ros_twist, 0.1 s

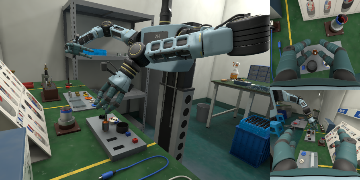R 448 -239 288, 2 100 -7, 98 -1 20, 112, tips 19 -66 131, 19 66 131, -19 66 131, -19 -66 131. L 486 192 123, 57 -11 -81, -19 -98 1, 19, tips 19 18 131, 19 -18 131, -19 -18 131, -19 18 131. Base. Camera 680 662 323, -55 -79 -26, -83 55 6

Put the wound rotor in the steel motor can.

right_twist: {linear: {x: 0.000, y: 0.000, z: 0.000}, angular: {x: 0.00, y: 0.00, z: 0.00}}
right_gripper: {position: 0.112}
right_thumb: {thumb_x: 0.000, thumb_y: 0.000, thumb_z: 0.000}
right_index: {index_x: 0.000, index_y: 0.000, index_z: 0.000}
right_middle: {middle_x: 0.000, middle_y: 0.000, middle_z: 0.000}
right_ring: {ring_x: 0.000, ring_y: 0.000, ring_z: 0.000}
left_twist: {linear: {x: 0.001, y: 0.002, z: -0.009}, angular: {x: 0.00, y: 0.00, z: 0.00}}
left_gripper: {position: 0.019}
left_thumb: {thumb_x: 0.000, thumb_y: 0.000, thumb_z: 0.000}
left_index: {index_x: 0.000, index_y: 0.000, index_z: 0.000}
left_middle: {middle_x: 0.000, middle_y: 0.000, middle_z: 0.000}
left_ring: {ring_x: 0.000, ring_y: 0.000, ring_z: 0.000}
cmd_vel: {linear: {x: 0.000, y: 0.000}, angular: {z: 0.00}}
